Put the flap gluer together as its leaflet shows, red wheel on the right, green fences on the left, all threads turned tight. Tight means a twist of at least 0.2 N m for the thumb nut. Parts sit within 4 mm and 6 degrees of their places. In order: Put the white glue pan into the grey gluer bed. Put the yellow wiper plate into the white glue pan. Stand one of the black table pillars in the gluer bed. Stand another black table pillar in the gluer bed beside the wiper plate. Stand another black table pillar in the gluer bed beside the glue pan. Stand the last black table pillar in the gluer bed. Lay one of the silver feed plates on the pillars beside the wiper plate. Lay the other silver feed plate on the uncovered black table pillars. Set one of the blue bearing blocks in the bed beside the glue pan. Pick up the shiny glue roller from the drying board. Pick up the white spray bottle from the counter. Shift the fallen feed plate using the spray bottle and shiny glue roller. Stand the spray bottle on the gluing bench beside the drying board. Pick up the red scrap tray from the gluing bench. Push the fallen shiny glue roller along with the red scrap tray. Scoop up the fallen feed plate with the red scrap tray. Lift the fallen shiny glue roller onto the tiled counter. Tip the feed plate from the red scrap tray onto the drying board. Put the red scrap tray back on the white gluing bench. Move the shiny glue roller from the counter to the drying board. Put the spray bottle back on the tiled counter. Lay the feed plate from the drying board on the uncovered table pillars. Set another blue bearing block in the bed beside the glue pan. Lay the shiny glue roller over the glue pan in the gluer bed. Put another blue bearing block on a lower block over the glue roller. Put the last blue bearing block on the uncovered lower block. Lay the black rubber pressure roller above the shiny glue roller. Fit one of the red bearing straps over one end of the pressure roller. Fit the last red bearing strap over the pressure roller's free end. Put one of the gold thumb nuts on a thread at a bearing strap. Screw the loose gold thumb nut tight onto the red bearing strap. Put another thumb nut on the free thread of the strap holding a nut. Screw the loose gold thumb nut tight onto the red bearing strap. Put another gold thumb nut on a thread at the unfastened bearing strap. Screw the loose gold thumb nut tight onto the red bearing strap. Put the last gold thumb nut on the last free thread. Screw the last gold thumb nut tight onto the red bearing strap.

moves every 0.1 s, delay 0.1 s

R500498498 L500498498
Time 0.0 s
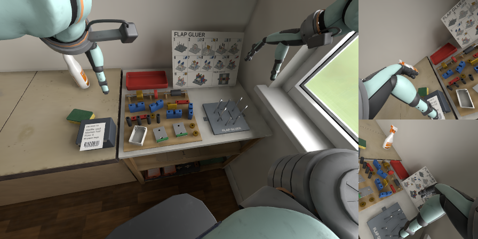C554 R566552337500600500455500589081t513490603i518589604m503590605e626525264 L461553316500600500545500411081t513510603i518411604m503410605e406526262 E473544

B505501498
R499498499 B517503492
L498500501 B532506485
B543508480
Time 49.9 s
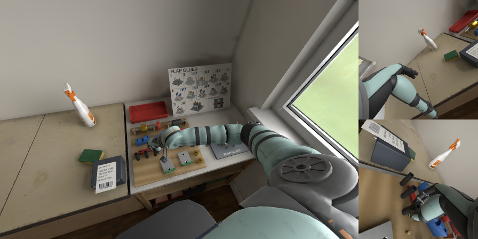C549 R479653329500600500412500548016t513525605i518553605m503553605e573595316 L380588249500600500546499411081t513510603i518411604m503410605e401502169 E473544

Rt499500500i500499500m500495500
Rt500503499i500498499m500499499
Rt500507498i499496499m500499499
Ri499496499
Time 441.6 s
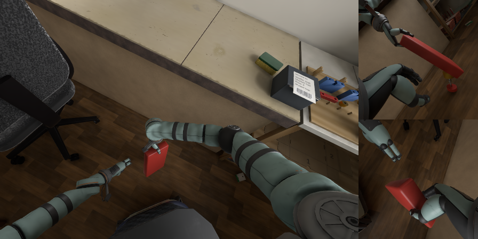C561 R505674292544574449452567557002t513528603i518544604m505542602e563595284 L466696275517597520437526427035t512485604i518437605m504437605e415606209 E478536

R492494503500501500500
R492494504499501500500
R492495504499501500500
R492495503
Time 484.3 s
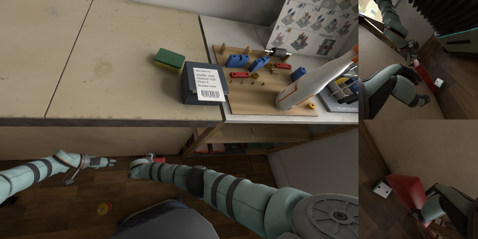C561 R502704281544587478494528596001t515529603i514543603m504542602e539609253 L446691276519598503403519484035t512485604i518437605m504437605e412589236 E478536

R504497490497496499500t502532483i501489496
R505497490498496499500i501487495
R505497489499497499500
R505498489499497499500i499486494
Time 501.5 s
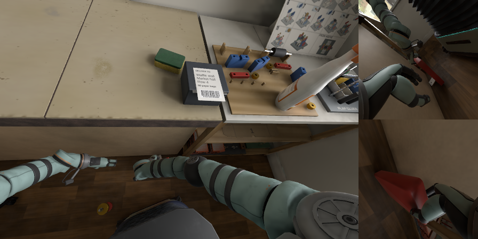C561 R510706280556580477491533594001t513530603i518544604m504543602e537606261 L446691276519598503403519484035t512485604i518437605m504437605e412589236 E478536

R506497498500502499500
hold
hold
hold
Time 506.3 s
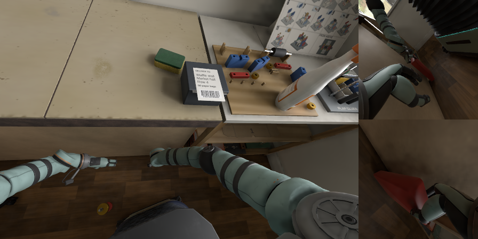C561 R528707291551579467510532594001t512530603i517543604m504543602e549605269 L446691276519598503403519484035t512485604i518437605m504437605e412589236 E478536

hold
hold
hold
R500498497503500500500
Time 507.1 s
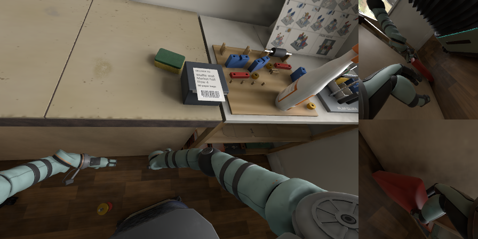C561 R528707290552582474508526596001t512530603i517543604m504542602e549606268 L446691276519598503403519484035t512485604i518437605m504437605e412589236 E478536

R500497491507500501500e498502496
R500498490506500500500e497502496
R501497490506500500500e499503494
R501498489506500501500e501504493
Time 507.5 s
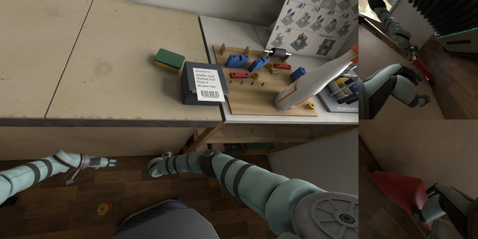C561 R528707286551584481508517598001t511530603i517543604m504542602e550607266 L446691276519598503403519484035t512485604i518437605m504437605e412589236 E478536

R501498489507499501500
R502499488507499500500
R502499489506500500500
R501499488506500500500
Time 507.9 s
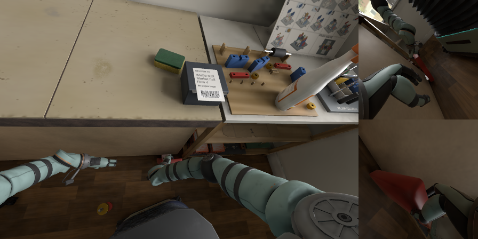C561 R528707281551585489507508599001t511530603i517543604m504543602e551609263 L446691276519598503403519484035t512485604i518437605m504437605e412590236 E478536

R501498487506499500500
R502498488506499501500t505531484m500487492
R502498487506499501500
R502496487506499500500
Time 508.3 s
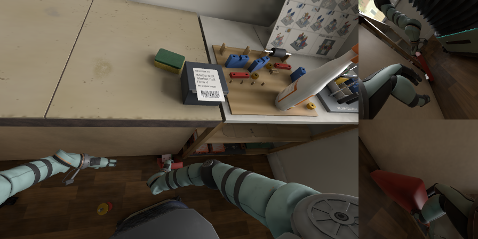C561 R529708276551586497507500600001t511530603i517543604m504543602e551610259 L446691276519598503403519484035t512485604i518437605m504437605e412590236 E478536

R502494487506499500500
R502494487506499501500
R502494488505499501500
R503493488505499500500
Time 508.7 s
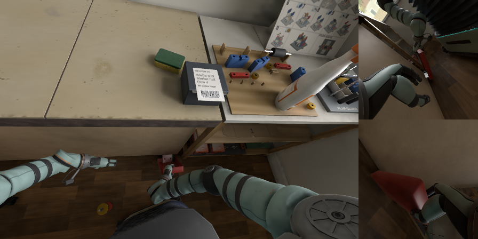C561 R530707271550587505505492600001t511530603i517543604m504542602e553612255 L446691276519598503403519484035t512485604i518437605m504437605e412590236 E478536

R503493488505499500500
R502494488505499501500e501502495
R501494490505499501500e500502495
R501495492504499500500e502502493
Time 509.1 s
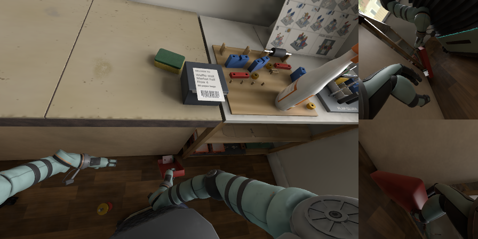C561 R531705266549586511504485599001t511530603i517543604m504542602e555613252 L446691276519598503403519484035t512485604i518437605m504437605e412590236 E478536

R502496494503500500500e502502493
Re501501495
Rt506531484m501488493
hold
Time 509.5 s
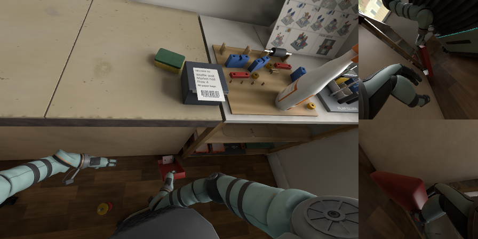C561 R531703264549586515503482598001t511529603i517543604m504542602e556614249 L446691276519598503403519484035t512485604i518437605m504437605e412589236 E478536

hold
Rt506531483m501490494 L500498495500498501500
L498498490500496502500
L496499485499494503500
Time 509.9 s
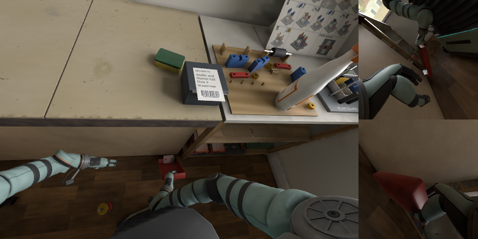C561 R531704264549586514503482598000t512529603i517543604m503542602e556614249 L446691275518598503403518483035t512485604i518437605m504437605e411589236 E478536

Rm500488492 L495500480499491504500
L494500476499489505500
L493499473498487506500
L493500471497487506500
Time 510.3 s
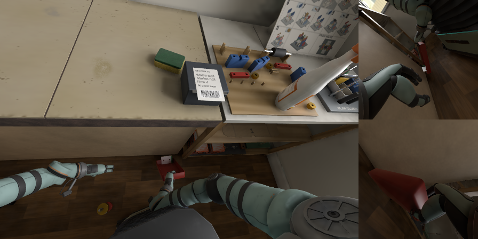C561 R531704264549586514503482598000t512530603i517543604m504542602e556614249 L443691267512599504405512470035t512485604i518437605m504437605e402586229 E478536

L493501472497487506500
L493501472497486506500
L493502472497486506500
L494505472497486506500
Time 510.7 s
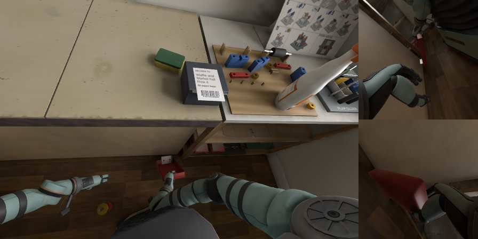C561 R531704264549586514503482598000t512530603i517543604m504542602e556614249 L440692254502600500413502450035t512485604i518437605m504437605e394585218 E478536

L496507473496485506500
L498509474495483505500
L500512475495483505500
L502513477496484505500
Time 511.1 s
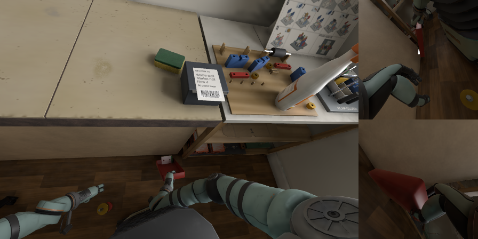C561 R531704264549586514503482598000t512530603i517543604m504542602e556614249 L437696242494600493428491431035t512485604i518437605m504437605e392589205 E478536

L502513479496485504500
L501513480495485504500
L502513480495485504500
L502511481496486503500
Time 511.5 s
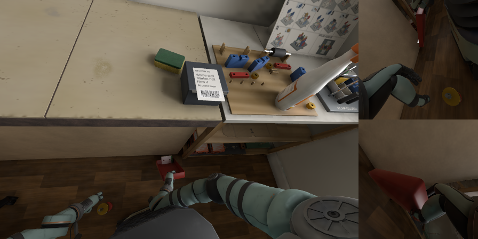C561 R531704264549586514503482598000t512530603i517543604m504542602e556614249 L437703233490598483447481417035t512485604i518437605m504437605e397595193 E478536

L501510484496488502500
L501507488497491502500
L501504492498494501500
hold
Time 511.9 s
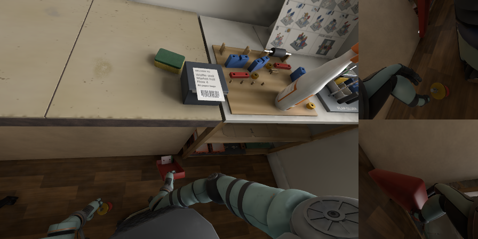C561 R531704264549586514503482598000t512530603i517543604m504542602e556614249 L438708225490596475464474411035t512485604i518437605m504437605e402599186 E478536

hold
L500498500500500501500
hold
hold
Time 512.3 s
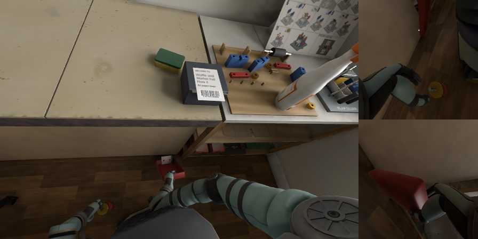C561 R531704264549586514503482598000t512530603i517543604m504542602e556614249 L438708224490596474466472410035t512485604i518437605m504437605e402600185 E478536

hold
hold
L500499500
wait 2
L501503500
L501507500t501495500i500503500m500501500
L500511501t500499500i500502500
